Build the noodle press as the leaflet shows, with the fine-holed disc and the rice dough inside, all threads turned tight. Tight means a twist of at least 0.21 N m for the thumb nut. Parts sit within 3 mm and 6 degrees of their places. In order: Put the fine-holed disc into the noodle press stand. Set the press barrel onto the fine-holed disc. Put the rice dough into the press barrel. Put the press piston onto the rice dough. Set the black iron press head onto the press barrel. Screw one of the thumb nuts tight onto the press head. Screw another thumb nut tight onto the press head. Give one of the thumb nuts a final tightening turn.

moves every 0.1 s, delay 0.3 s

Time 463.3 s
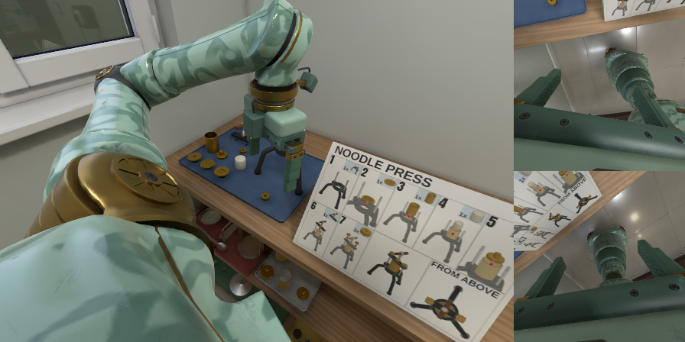C540 R589558281500600500549500413110e592507209 L506571337500600499548500413110e441542356

hold
B502504500
B506513500
B512524500
B517536500
L500501504 B521545500
R499500502 B524551500
B526553501
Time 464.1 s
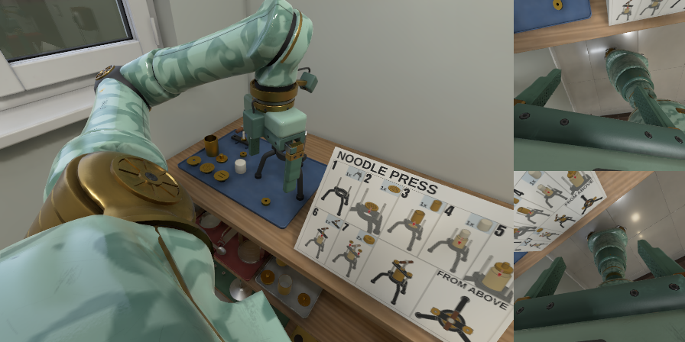C539 R589558281500600501549500413110e592507210 L506571337500600500548500413110e441542357

B525552501
B523549500
B520541500
B515531500
B509518500
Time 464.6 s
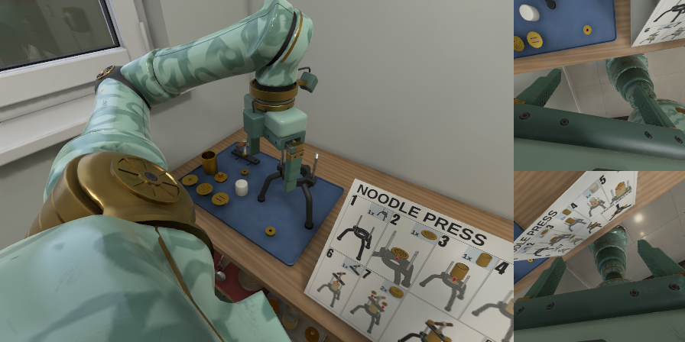C540 R589558281500600500549500413110e592507208 L506571336500600499549499413110e441542356

hold
hold
hold
hold
hold
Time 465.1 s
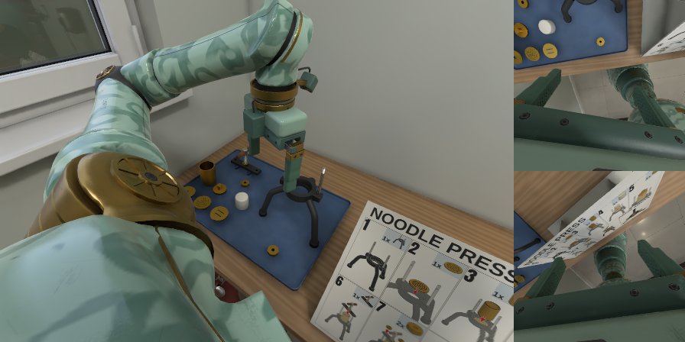C539 R589558281500600500549500413110e592507209 L506571337500600499549500413110e441542356

hold
hold
hold
hold
hold
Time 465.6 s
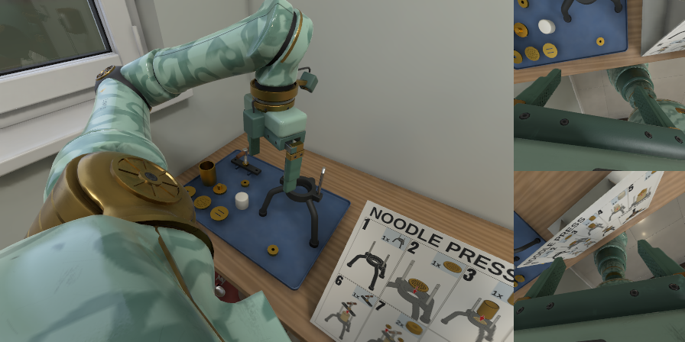C539 R589558281500600500549500413110e592507209 L506571337500600499549500413110e441542356

L493499505500504500462
L486501511500509500500
L479511517500514500500
L475522522500517500500
L473529525500518499500
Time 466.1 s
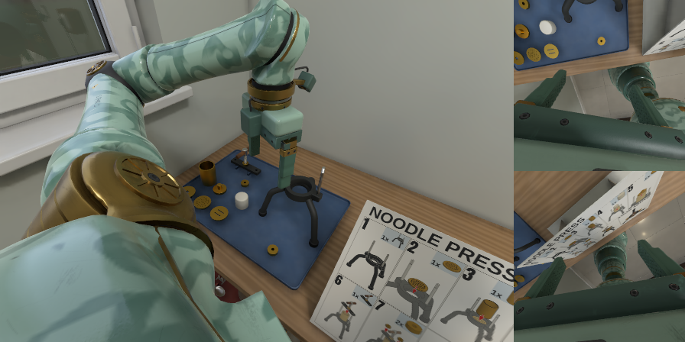C540 R589558281500600500549500413110e592507209 L503572339499600499543500410072e434534353

L472532525501518499500
L471533525501519500500
L471533524501519500500
L472533524500519500500e486507488
L472533524500519500500
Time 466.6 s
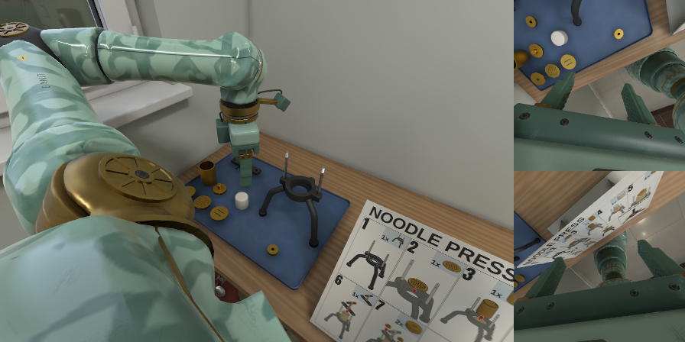C540 R589558281500600500549500413110e592507209 L490587352500600499512499401072e419524340

L472534525501519500500
L472534525501519500500
L472533524501519501500
L472533524501519501500
L472534524501519500500e499511501
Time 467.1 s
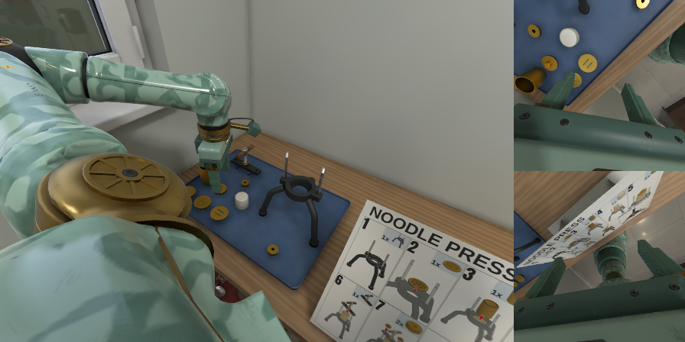C540 R589558281500600500549500413110e592507209 L475605365500600499478499403072e413527335

L473534524500518500500e500513503
L475534523500517500500e503514506
L478532520501515500500
L485527514501511500500
L491519508501506500500
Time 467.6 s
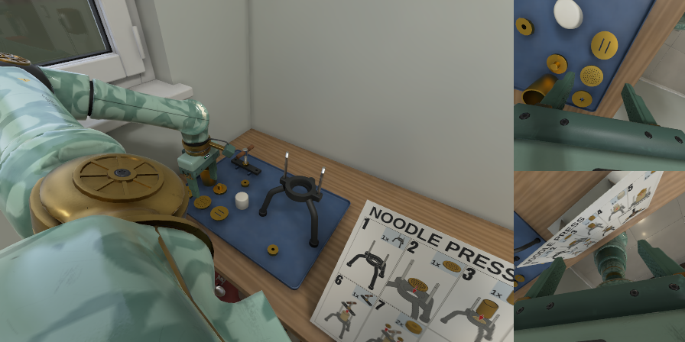C540 R589558281500600500549500413110e592507209 L461623378500600499447499415072e413533337

L497509503
hold
L500500499
hold
L500501499
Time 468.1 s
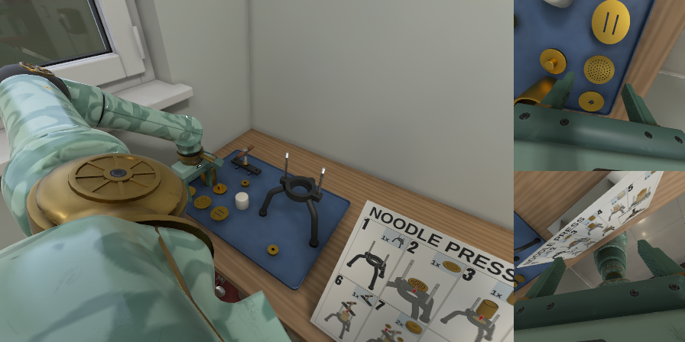C540 R589558281500600500549500413110e592507209 L456632383500600500438500421072e415536339

L501506500500501500500
L502513500
L502519500
L501523499
L501519499
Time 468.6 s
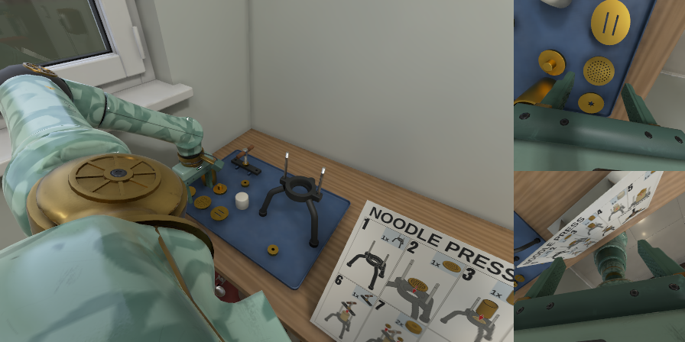C539 R589558281500600500549500413110e592507209 L457635382500600500437500422072e416537340

L500513500
hold
hold
hold
L500500500
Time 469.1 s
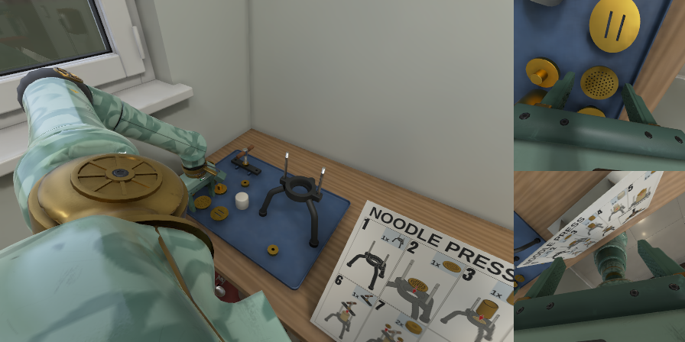C540 R589558281500600500549500413110e592507209 L457644382500600500438500422072e420539344

L500500500500500500460
L500500499500500500460
L500499499500500500460
L500499500500500500490
L500498500500500500490
L502489499500500500490
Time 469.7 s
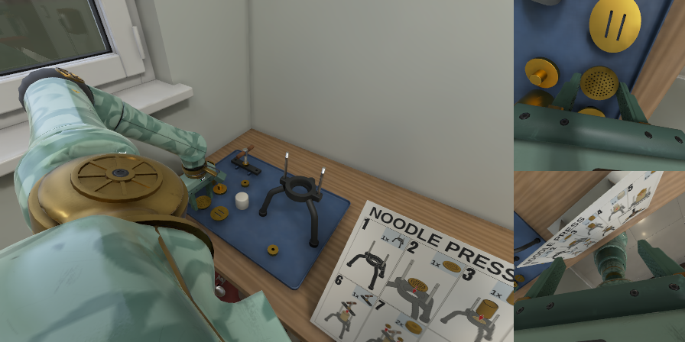C540 R589558281500600500549500413110e592507209 L457644382500600500438500422054e420539344

L504479497
L513469493
L523463489e492495492
L533466485e497498497
L541472482e503500503
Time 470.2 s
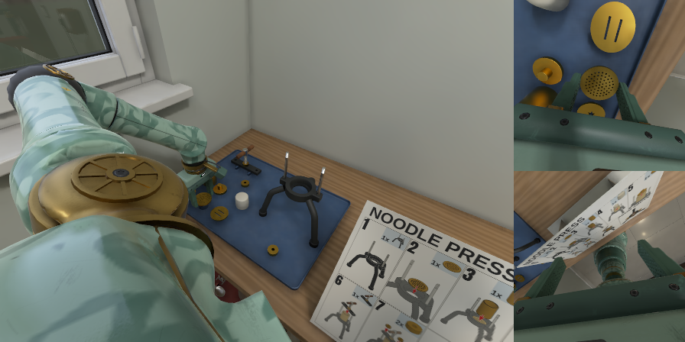C540 R589558281500600500549500413110e592507209 L460636381500600500438500422054e417536341

L545477480
L546479479
L546480478
L546481478
L547480480
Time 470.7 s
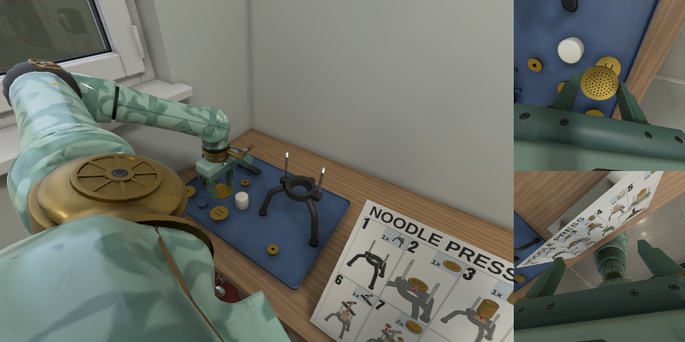C540 R589558281500600500549500413110e592506209 L480620371500600500438500422054e420536343

L547480482
L548479487
L548479494
L548478504500499500500
L546480513e542507515
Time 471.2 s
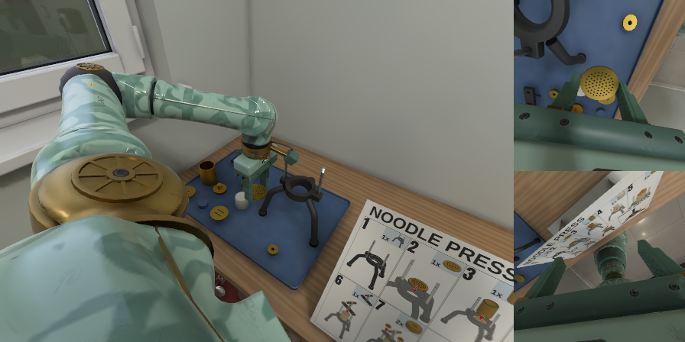C540 R589558281500600500549500413110e592506209 L505610361500600500437500422054e434541353

L541489520e541503512
L535500521e535504508
L521510515
L509514507
L501510502
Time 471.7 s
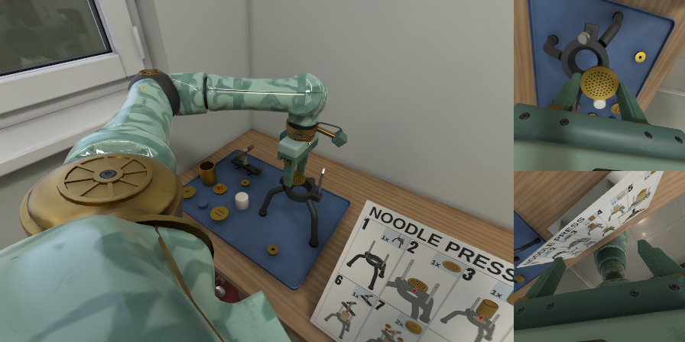C540 R589558281500600500549500413110e592507209 L528603368499600499438499421054e456545360

hold
hold
hold
L499507500
L498513500
L499514499
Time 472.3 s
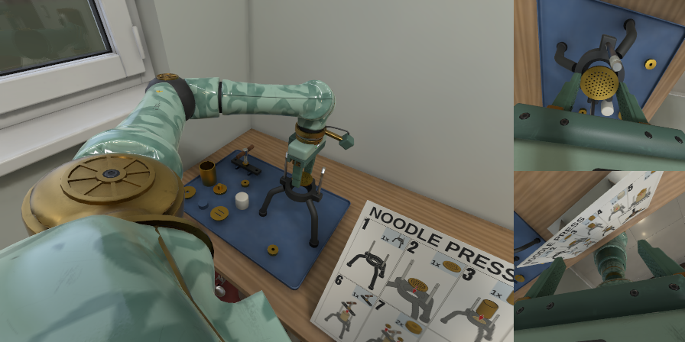C540 R589558281500600500549500413110e592507209 L531607370500600500438500421054e459547361

L500511500
L499507500
hold
hold
L499501500500500500521
